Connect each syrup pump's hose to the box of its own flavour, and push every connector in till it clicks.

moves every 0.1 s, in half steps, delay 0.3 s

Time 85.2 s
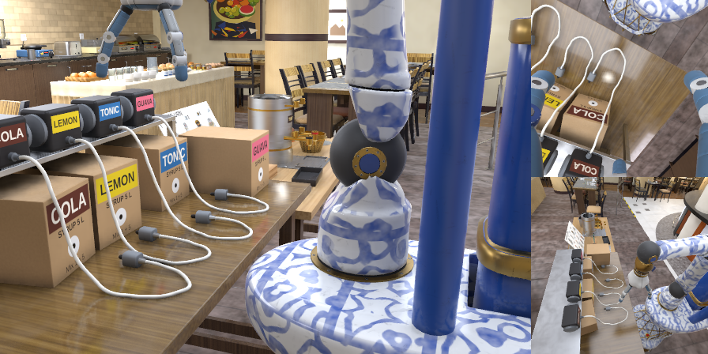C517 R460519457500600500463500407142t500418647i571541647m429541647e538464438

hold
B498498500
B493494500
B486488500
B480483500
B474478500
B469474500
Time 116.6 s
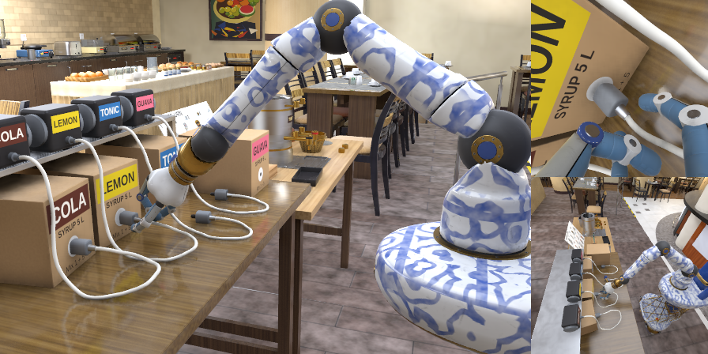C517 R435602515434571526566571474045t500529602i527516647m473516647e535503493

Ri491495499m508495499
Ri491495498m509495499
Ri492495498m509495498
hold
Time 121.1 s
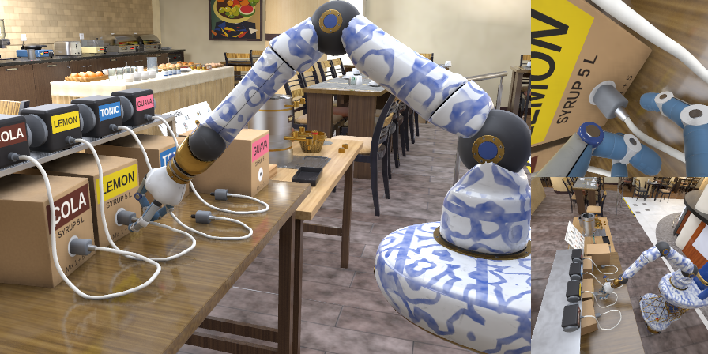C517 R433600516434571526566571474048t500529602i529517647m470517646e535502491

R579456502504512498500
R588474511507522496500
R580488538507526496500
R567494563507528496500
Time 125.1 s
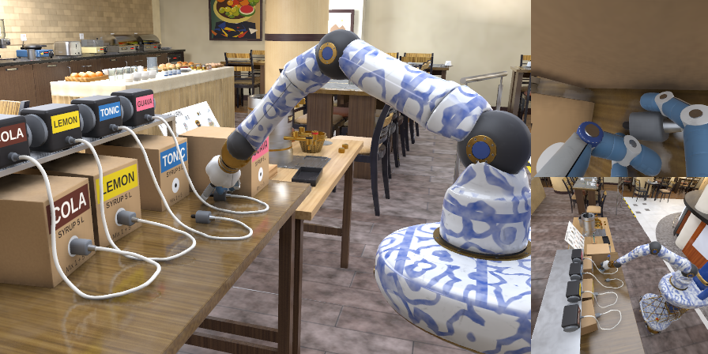C517 R467608587460564565549575456048t500529602i529517647m470517646e541514509

R501500470491462500500
R502498471491462500500
R503496476491462500500
R503496480493464499500
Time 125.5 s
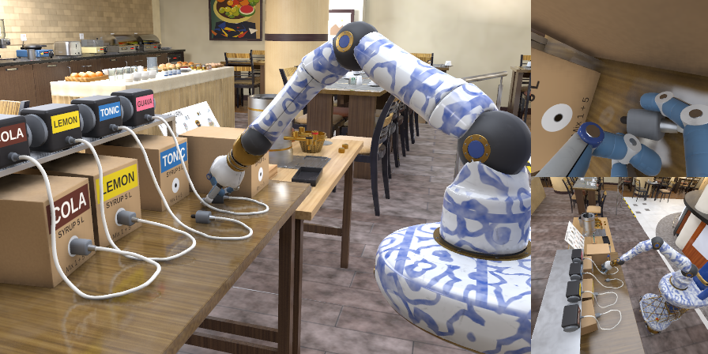C517 R466609579445568549560572466048t500529602i529517647m470517646e551511517

R504498486494468501500
R502498492495478503500
R502498499
hold
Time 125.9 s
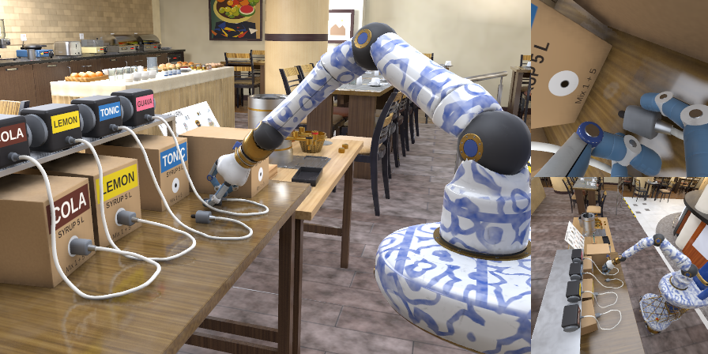C517 R466608574435571528568571480048t500529602i529517647m470517646e561513524

R500500500500500500500
hold
hold
R506504499500504500500
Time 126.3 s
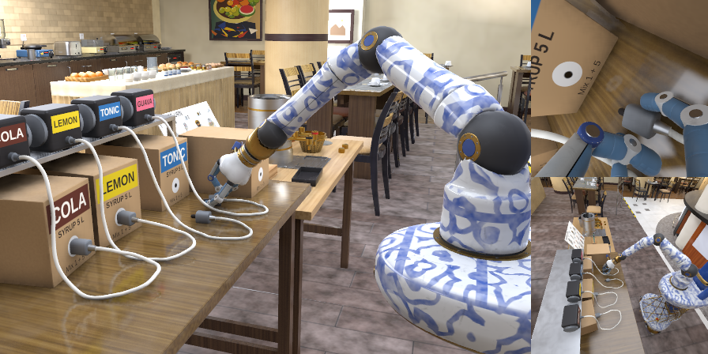C517 R466608574434570527568571480048t500529602i529517647m470517646e563514525

R517510498500508500500
R517508498500508500500
R508504498
hold
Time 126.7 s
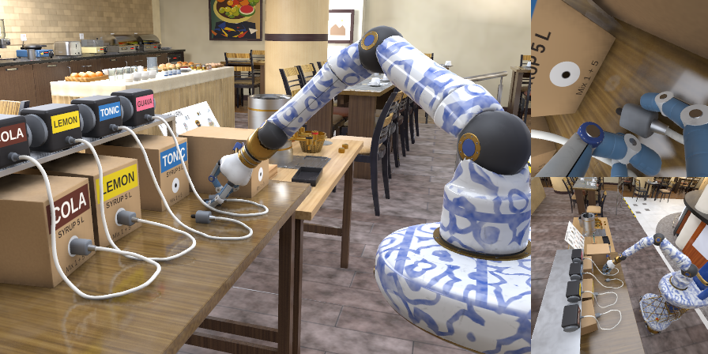C517 R468609574435570528567571479048t500529602i529517647m470517646e564514525

hold
hold
Ri492495500m507496501
Ri494496502m506497502
Ri494496502m506497502
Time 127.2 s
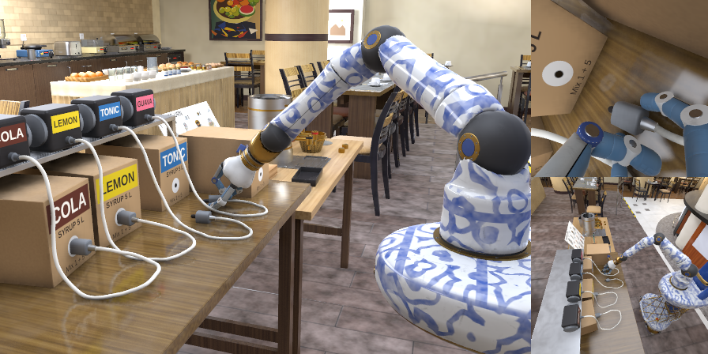C517 R469610573436571530567571477048t500529602i529517647m470517646e564513526

Ri494497501m506497501
Ri492496499m507496500
Ri491495499m507496500
Ri491496499m507496500
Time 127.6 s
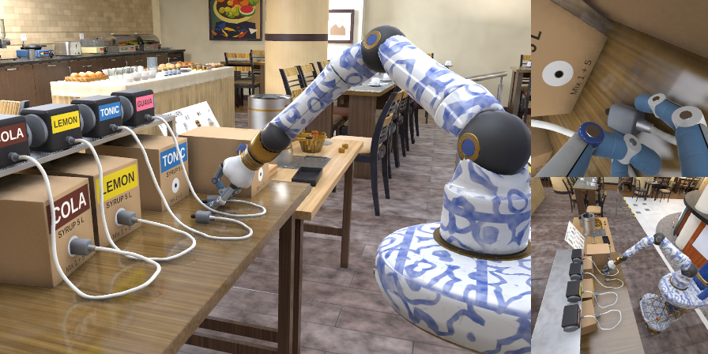C517 R469610573436571530567571477039t500529602i523513649m476514649e564513526

Ri491496499m509497500
Ri489497497m511498498
hold
Ri490498497
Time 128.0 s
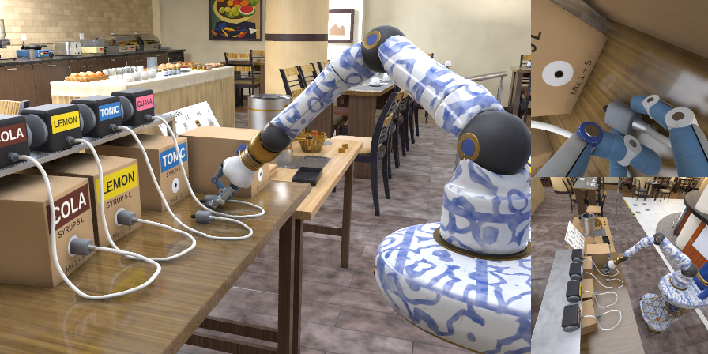C517 R469610573436571530567571477035t500529602i520510650m477511651e564513526

hold
R502496499
R502474495
R509450491
R538446490504500498500
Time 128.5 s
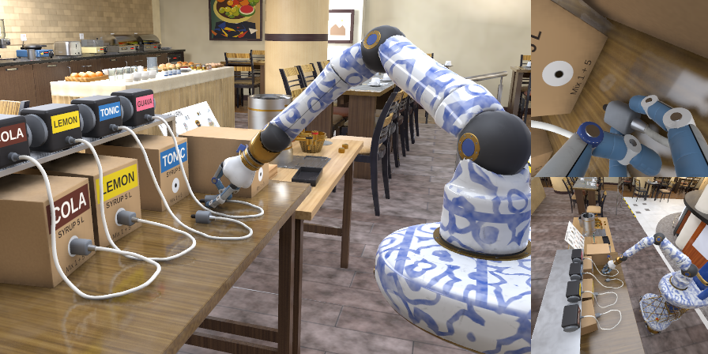C517 R469610573436571529567571477034t500529602i520510650m477510651e564513526

R571458495507500496500
R594476501511498494500e590468510
R603492505513496495500e606488519
R609498511515496494500e611498519
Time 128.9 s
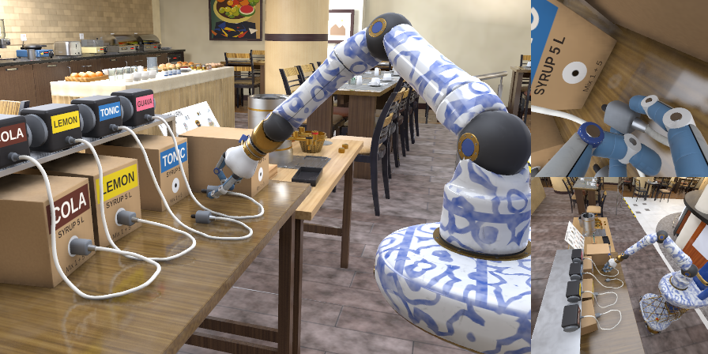C517 R475601572436570531567571479033t500529602i519509650m478510651e571503522

R605498517515496494500e605504513
R601498533515498494500e596508509
R591496553515498494500e577510503
R568494574514496492500e548510503
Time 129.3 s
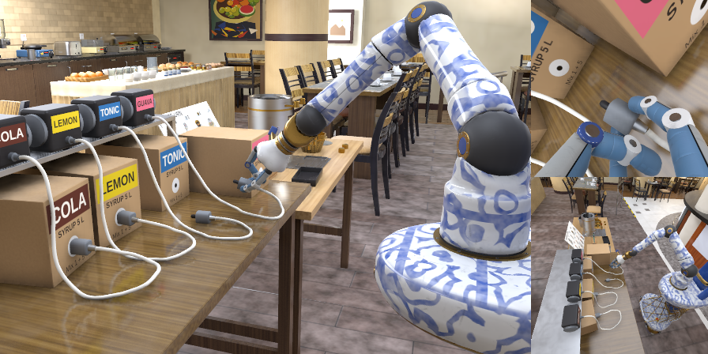C517 R500599574439569538571569488033t500529602i518509650m479510651e594502526

R545494589512498493500e512510505
R524496597510498497500e480510509
R506502590508498498500
R491514562
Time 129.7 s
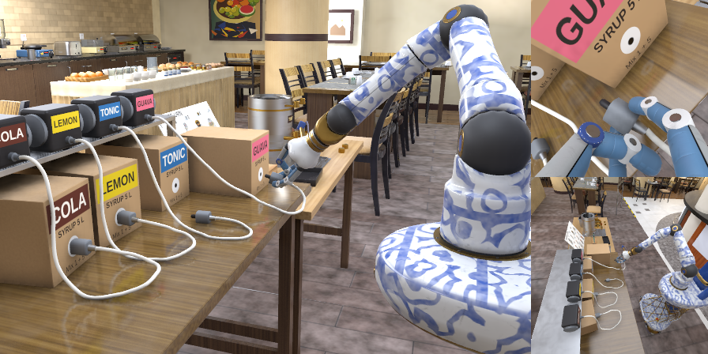C517 R514598586441568543575567496033t500529602i518510650m478509651e605504527

R481524531
R485518510500502500500
hold
hold
